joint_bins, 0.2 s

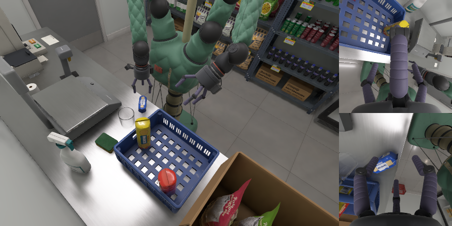R joints -27 6 66 85 147 -31 102, 393 30 81, 8 7 -99, -72 -68 -10, 82. L joints 33 -27 48 97 38 39 -11, 464 344 305, 60 -34 -72, 57 -45 69, 102. Torso joints 353. Camera 898 579 832, -51 -35 -79, -64 76 8

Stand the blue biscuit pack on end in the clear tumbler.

130 134 133 122 121 133 134 205 128 128 128 128 128 128 128 255 128
